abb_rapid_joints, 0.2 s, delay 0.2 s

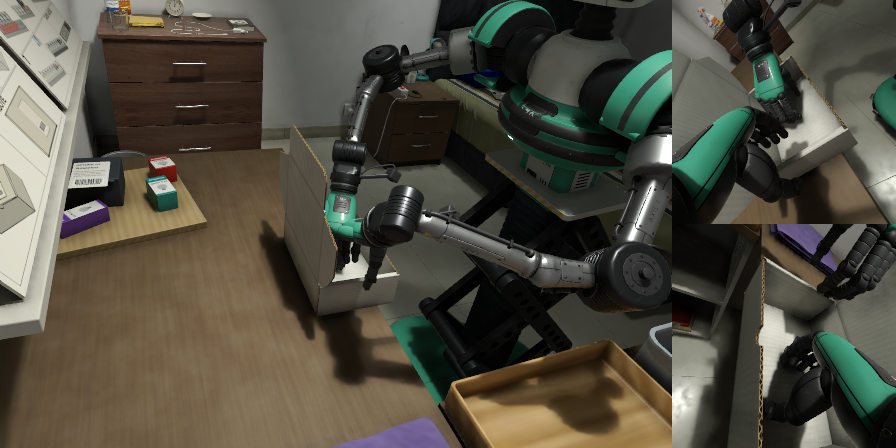R joints 69 41 -92 97 70 -37 -7, 471 -37 777, 2 -1 -100, 44 90 0, 56, tips 15 11 124, 21 82 125, 4 83 125, -12 83 121, -28 86 109. L joints 47 35 -40 88 82 -80 -58, 499 114 864, 3 -2 -100, 0 100 -2, 57, tips 14 -10 124, 21 -83 125, 4 -83 125, -12 -83 121, -28 -85 109. Torso joints 263. Base. Camera 822 692 1402, -34 -75 -56, -93 34 11
T_ROB_R: MoveAbsJ [69.4,41.0,-91.7,96.8,70.2,-36.8,-7.0], vmax, fine, tool0;
T_ROB_R: g_MoveTo 55.9;
T_ROB_R: Set_thumb [14.8,11.4,124.3];
T_ROB_R: Set_index [21.1,81.8,125.1];
T_ROB_R: Set_middle [4.4,82.7,124.8];
T_ROB_R: Set_ring [-12.1,83.4,121.3];
T_ROB_R: Set_little [-27.7,85.7,109.4];
T_ROB_L: MoveAbsJ [46.9,34.7,-39.9,88.2,81.7,-80.3,-58.4], vmax, fine, tool0;
T_ROB_L: g_MoveTo 57.5;
T_ROB_L: Set_thumb [14.4,-10.2,124.2];
T_ROB_L: Set_index [21.0,-82.6,125.1];
T_ROB_L: Set_middle [4.0,-82.7,125.3];
T_ROB_L: Set_ring [-12.4,-83.0,121.4];
T_ROB_L: Set_little [-27.6,-85.2,109.0];
Set_torso [262.9];
Set_base [0.0,0.0,0.0];

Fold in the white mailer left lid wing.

T_ROB_R: MoveAbsJ [68.8,40.6,-92.1,95.9,69.7,-36.4,-7.0], vmax, fine, tool0;
T_ROB_R: g_MoveTo 60.6;
T_ROB_R: Set_thumb [16.0,10.7,124.7];
T_ROB_R: Set_index [21.2,89.0,125.6];
T_ROB_R: Set_middle [4.4,82.9,124.8];
T_ROB_R: Set_ring [-12.1,83.5,121.3];
T_ROB_L: MoveAbsJ [30.5,42.0,-23.5,93.2,93.7,-64.6,-63.6], vmax, fine, tool0;
T_ROB_L: g_MoveTo 57.2;
T_ROB_L: Set_thumb [14.5,-10.3,124.3];
T_ROB_L: Set_index [20.9,-82.5,125.0];
T_ROB_L: Set_middle [4.0,-82.7,125.2];
T_ROB_L: Set_ring [-12.4,-83.2,121.4];
T_ROB_L: Set_little [-28.4,-85.2,109.0];
